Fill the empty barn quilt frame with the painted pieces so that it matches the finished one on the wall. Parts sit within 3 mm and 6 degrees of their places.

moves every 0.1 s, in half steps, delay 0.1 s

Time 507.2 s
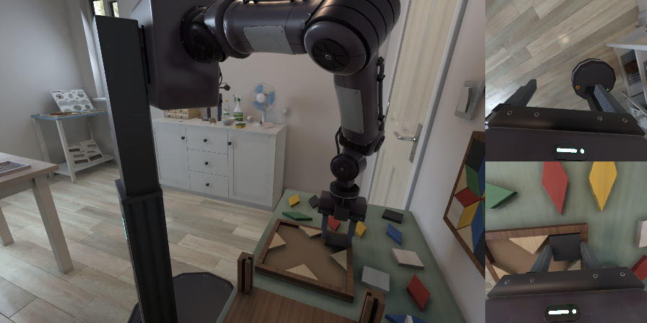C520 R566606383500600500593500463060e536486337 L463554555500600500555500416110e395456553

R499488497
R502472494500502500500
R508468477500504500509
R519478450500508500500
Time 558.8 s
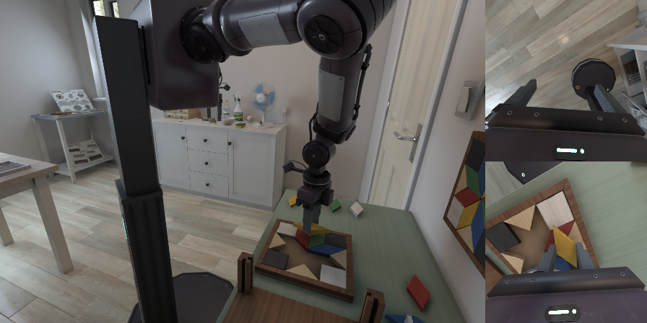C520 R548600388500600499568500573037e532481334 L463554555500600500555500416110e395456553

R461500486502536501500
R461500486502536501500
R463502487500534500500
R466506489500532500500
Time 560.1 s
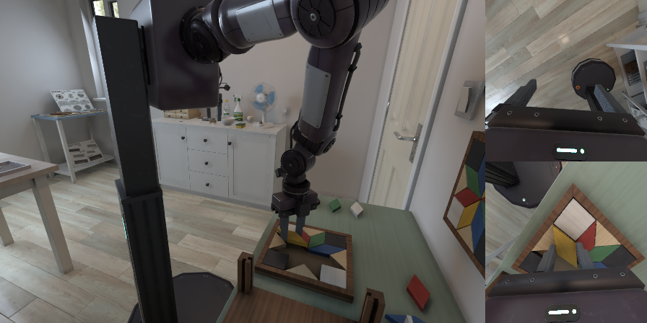C520 R535604383500600500592500540037e530478332 L463554555500600500555500416110e395455553

R498508499
R499506502
R499504502
R497504501
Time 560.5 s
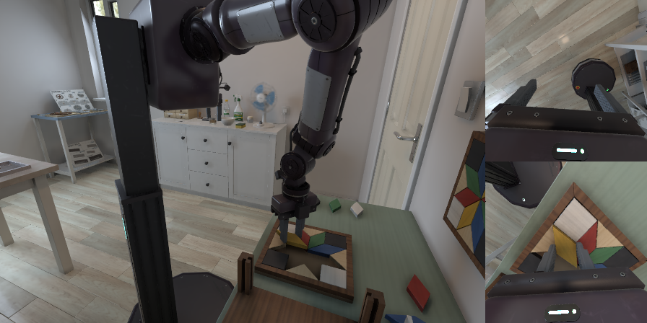C520 R535605383500600500592500540037e530479332 L463554555500600500555500416110e395455553

R498504499
R498502499
hold
hold
R498500499498500499510
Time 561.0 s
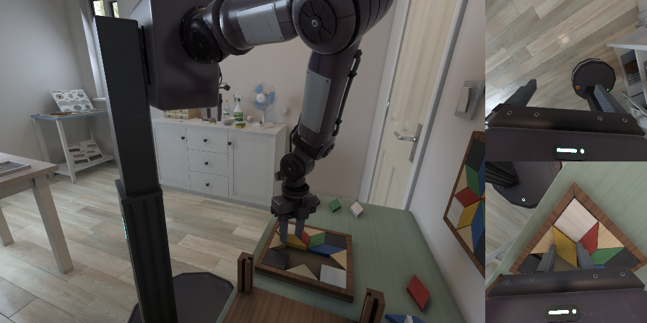C520 R535606383500600500592500540037e530480332 L463554555500600500555500416110e395455553

R498500499498500499505
hold
hold
hold
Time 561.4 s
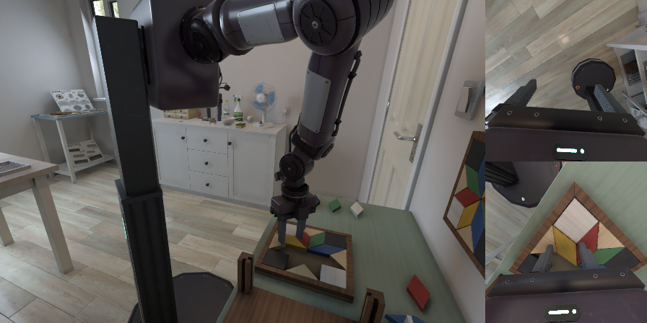C520 R535606383500600499592500540047e531480333 L463554555500600500555500416110e395455553

hold
R500496500
R501482498501504498500
R504470493501510498509
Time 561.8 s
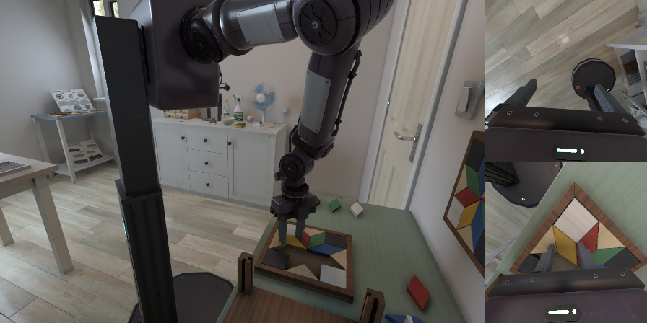C520 R535606383500600499592500540042e531480333 L463554555500600500555500416110e395455553

R512474482500520500500
R520484470500530500500
R526492465500536500500
R529496464502536501500
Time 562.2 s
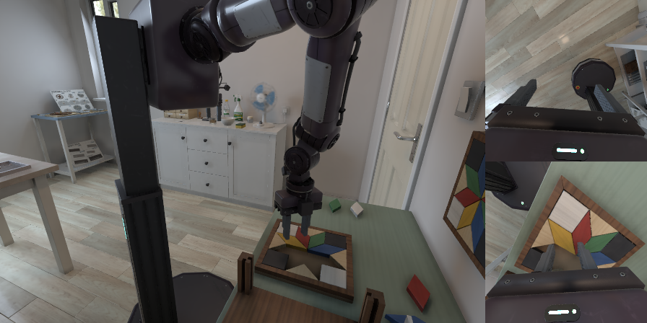C520 R538601380501600499597500526042e528475331 L463554555500600500555500416110e395455553

R529500464502536501500
R527500463500536500500e488498492
R527498463500536500500e489498495
R529498464500536500500
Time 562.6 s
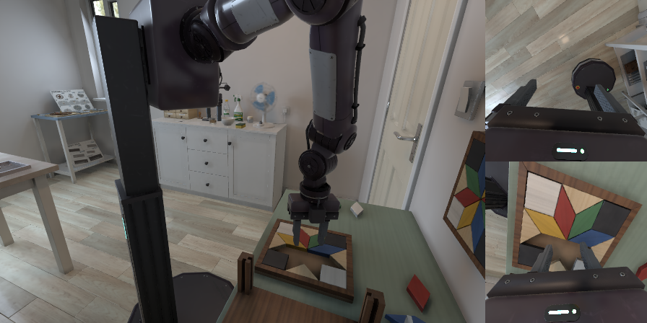C520 R544601372500600499600500498051e525472329 L463554555500600500555500416110e395455553

R526500462500536500500
R529500464499536497500
R529500464500536500500
R529500464500536500500
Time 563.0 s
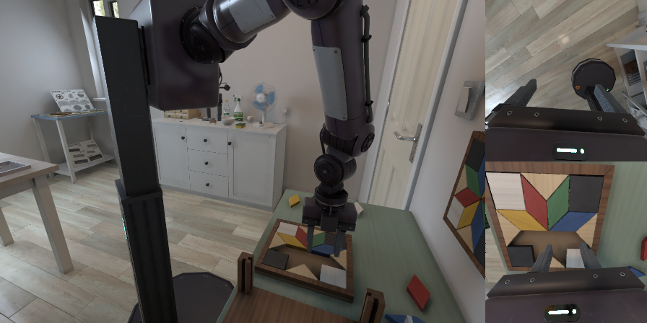C520 R551601364500600499596500470051e524471329 L463554555500600500555500416110e395456553

R529500464500536500500
R526498465500536500500
R526498465500536500500
R529498464500536500500
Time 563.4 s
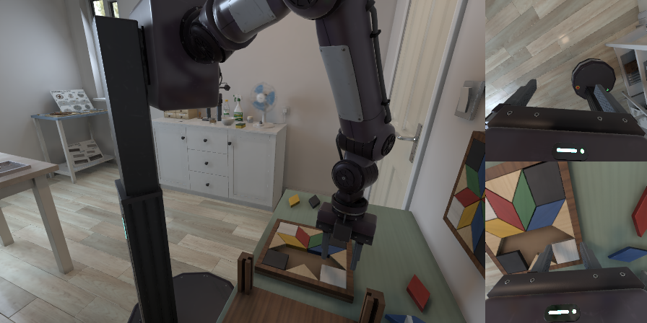C520 R558601356500600500584500445051e523471329 L463554555500600500555500416110e395456553

R528500466500534500500
R528500466498536499500
R526500465498536499500
R526498465500536500500
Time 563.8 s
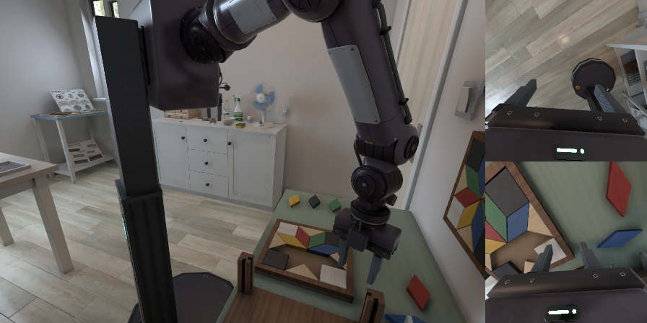C520 R564601348499600499565500424051e524471329 L463554555500600500555500416110e395456553

R527498463500536500500
R529500464501536498500
R528500466501536498500
R528500466500534500500
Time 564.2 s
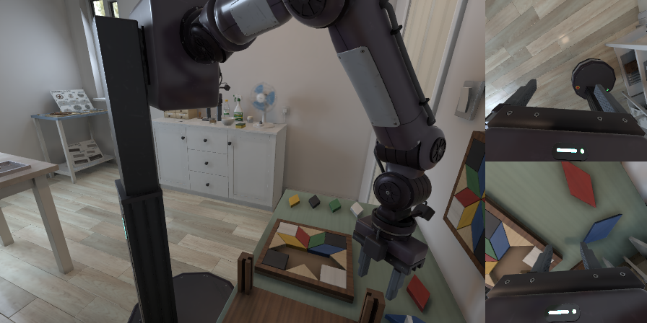C520 R571601340499600500542500409051e525473329 L463554555500600500555500416110e395456553

R528500466500534500500
R526502465498536499500
R526504465498536499500
R524504468500532500500
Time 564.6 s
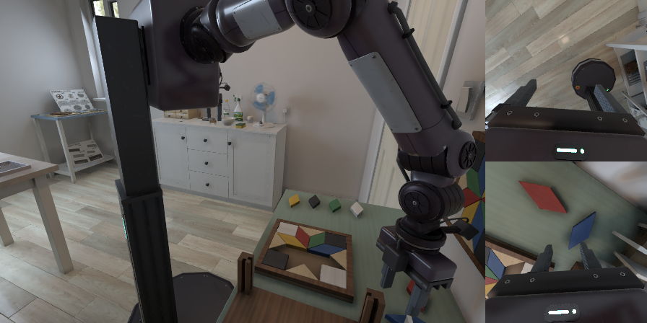C520 R577602333499600500516500401051e527476330 L463554555500600500555500416110e395456553

R520502475500526500500
R514500483500518500500
R506500492500510500500
hold
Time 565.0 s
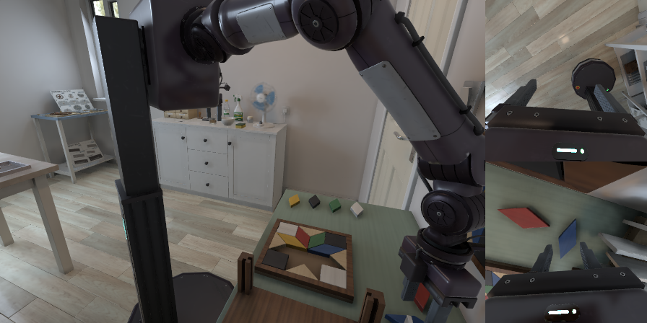C520 R582603327499600500496500400051e530479332 L463554555500600500555500416110e395456553

hold
hold
hold
R498514499499498497500
R499528497
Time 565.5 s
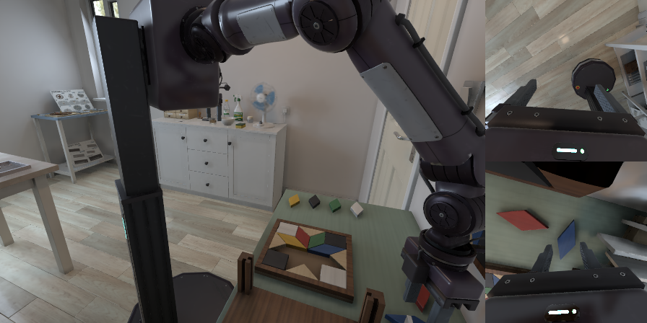C520 R582603327499600500494500400051e530479332 L463554555500600500555500416110e395456553

R498530499
R497524501
R497512501
R497504501
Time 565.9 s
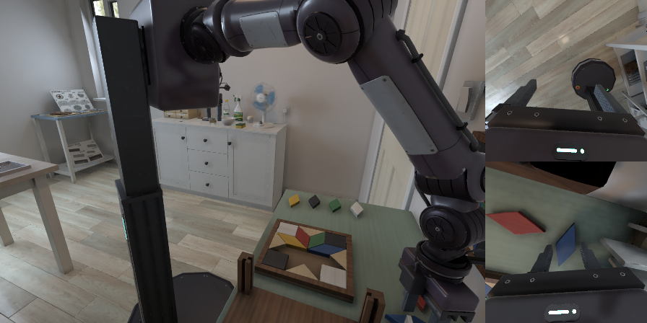C520 R583609326500600500495500400051e532483334 L464554555500600500555500416110e395456553

hold
hold
R497498501500500500482
hold
hold
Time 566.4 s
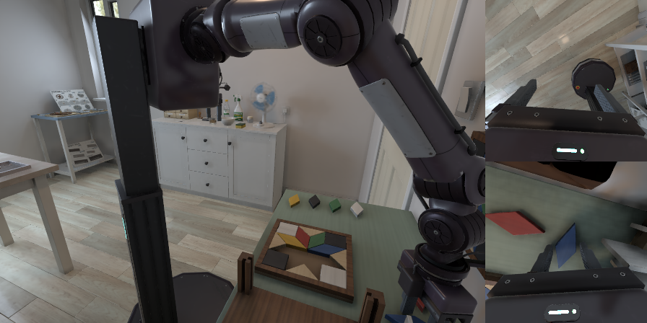C520 R582610326500600500495500400051e533483334 L463554555500600500555500416110e395456553

hold
hold
hold
R497494501500500500494
R497472501500498500500
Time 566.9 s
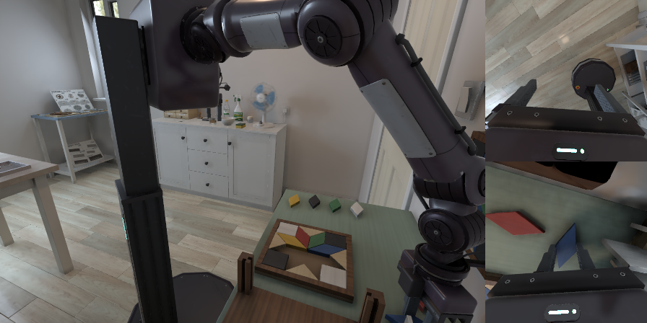C520 R582610326500600500495500400037e533483334 L463554555500600500555500416110e395456553

R495450504501496498500
R472446524501490498500
R447456546500484500500
R430476564500482500500e463466480
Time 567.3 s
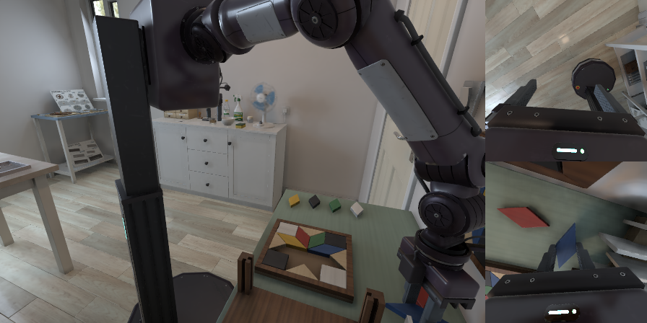C520 R580602329500600500499500400037e528476331 L464554555500600500555500416110e395456553

R422494573500482500500
R422500575500480500500
R419502573499480502500
R419502573502480501500
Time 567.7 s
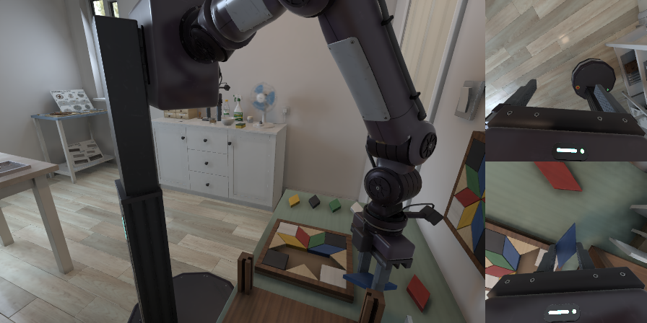C520 R564599344501600499513499401037e521470327 L463554555500600500555500416110e395455553

R419502573502480501500
R419502573500480500500
R422500573500482500500
R424502569502482501500
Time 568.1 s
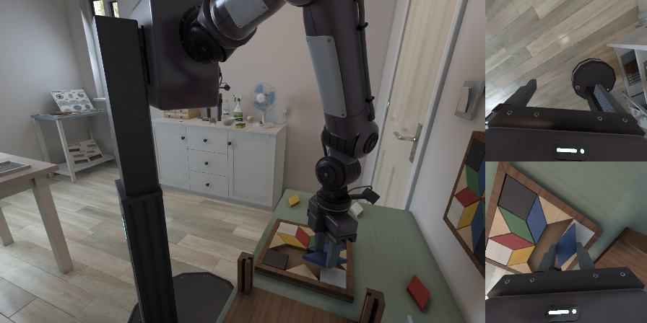C520 R547600360500600499528499404037e520468327 L463554555500600500555500416110e395455553

R430504564502484501500
R452514542500490500500
R475522522
R488518507500498500500
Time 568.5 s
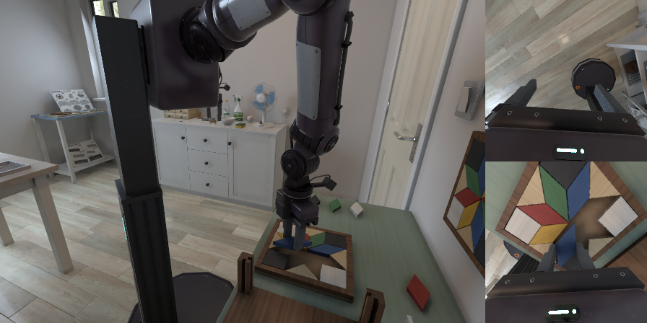C520 R533601373500600500539500408037e523471328 L463554555500600500555500416110e395455553

hold
hold
hold
R498500499502500501500
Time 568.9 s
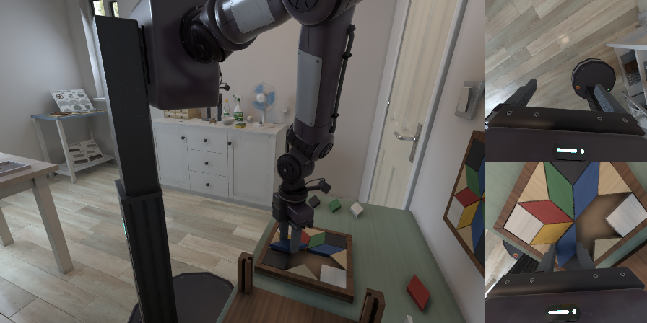C520 R532604374500600500540500408037e525473329 L463554555500600500555500416110e395455553

R499504497
R499506497
R498508499
R498508499
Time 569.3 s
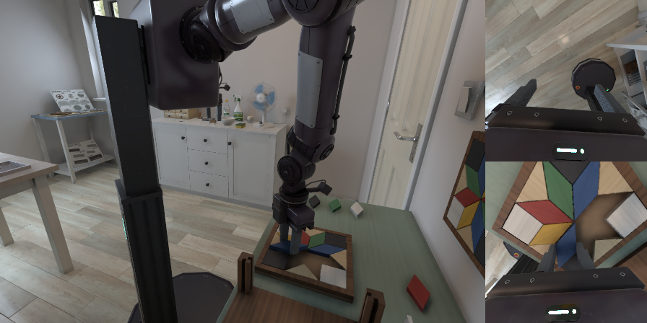C520 R532605374500600500540501408037e525473329 L463554555500600500555500416110e395455553

R498506499
R498504499
R498504499
hold
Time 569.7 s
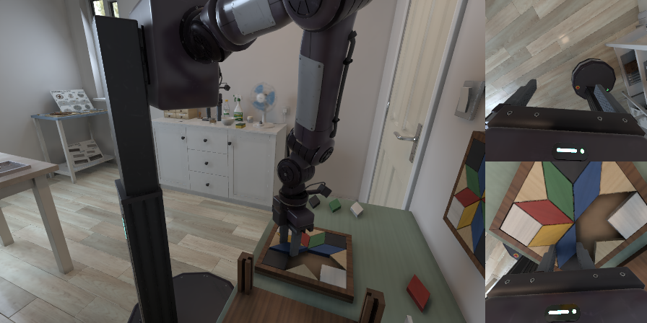C520 R532606374500600500540501408037e526474330 L463554555500600500555500416110e395455553

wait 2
R497498501500500500510
R497498501500500500505
hold
R498500499
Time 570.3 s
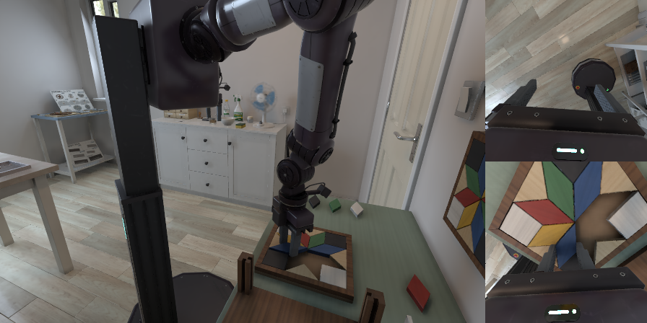C520 R531606374500600500540500408037e526475330 L463554555500600500555500416110e395455553

hold
hold
R501488503
R506470509500498500500
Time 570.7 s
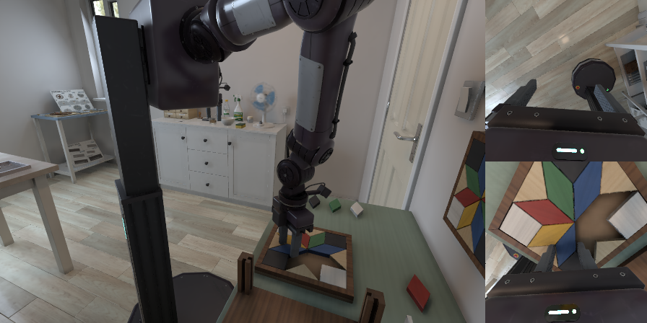C520 R531606374500600500540500408042e526475330 L463554555500600500555500416110e395455553

R522468525500496500509
R541480550500494500500
R558492568500492500500
R565498575500490500500
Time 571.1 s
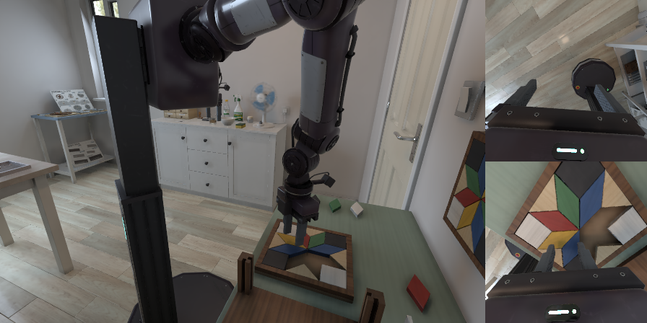C520 R536601380499600501542501409042e527475330 L463554555500600500555500416110e395455553

R565500575500490500500
R563498574500490500500
R561498575498492499500e553544553
R561500575498492499500
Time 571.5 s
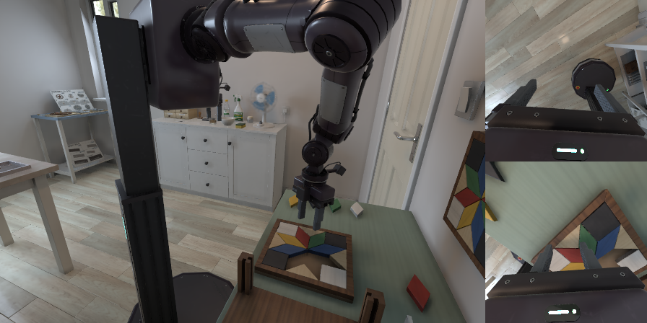C520 R551601397499600501549501413051e537486338 L464554555500600500555500416110e395455553

R563500574500490500500
R562500576500490500500
R563498574501490498500
R562498573501490498500
